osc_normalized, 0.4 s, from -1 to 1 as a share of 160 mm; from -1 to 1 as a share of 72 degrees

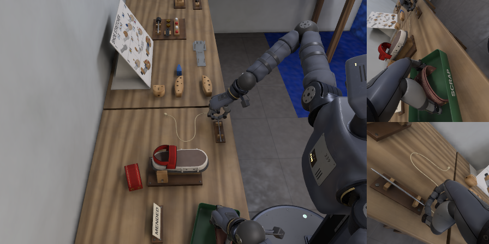R 400 -371 11, 0 0 -100, 100 5 0, 0, tips 18 38 106, 19 51 108, 7 45 64, -10 43 56, -22 42 52. L 417 146 32, 26 4 -97, -14 99 0, 89, tips 15 5 125, 24 -98 125, 6 -98 125, -10 -43 56, -22 -42 51. Base. Camera 525 586 986, 2 -69 -72, -100 -2 0

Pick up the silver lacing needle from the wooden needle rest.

[0.000, 0.000, 0.000, 0.000, 0.000, 0.000, 1.00, 0.000, 0.000, 0.000, 0.000, 0.000, 0.000, 0.000, 0.000, 0.000, 0.000, 0.000, 0.000, 0.000, 0.000, 0.000, 0.000, 0.000, 0.000, 0.000, 0.000, 0.000, -1.00, -0.001, 0.066, -0.011, 0.001, -0.054, -0.007, 0.000, -0.059, -0.002, 0.000, 0.004, 0.006, 0.000, 0.000, 0.000, 0.000, 0.000, 0.000]
